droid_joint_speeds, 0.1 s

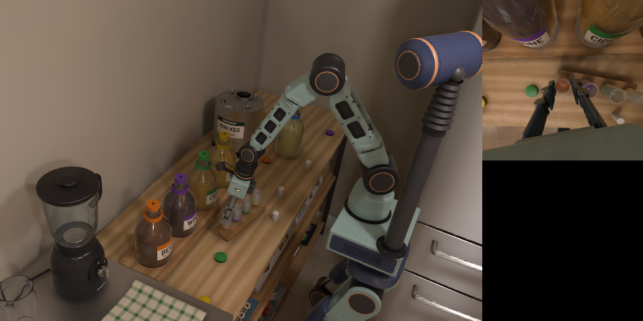R joints -24 30 -8 125 18 14 -16, 458 131 97, 20 6 -98, 29 -96 0, 34. Torso joints 404. Base. Camera -106 1317 1219, 34 -75 -56, -88 -47 9

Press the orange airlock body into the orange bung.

[-0.23, -0.30, -0.24, -0.10, -0.17, 0.41, 0.16, 0.80, 0.000, 0.000, 0.000, 0.00]
